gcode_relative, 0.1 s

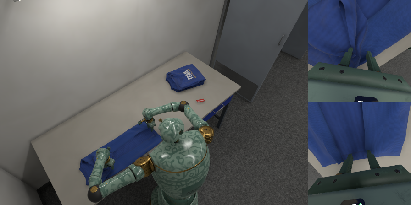R 490 7 828, -7 -2 -100, 98 17 -7, 42. L 323 440 842, -7 -2 -100, -73 -68 6, 42. Base. Camera -379 385 2342, 57 -28 -77, -47 -88 -3

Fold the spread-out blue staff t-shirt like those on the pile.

T1 G91 G1 X-0.9 Y-0.6 Z-0.9 A-0.2 B0.4 C0.0 S41.7
T2 G91 G1 X0.8 Y-0.8 Z-0.5 A0.0 B0.4 C-0.4 S41.6
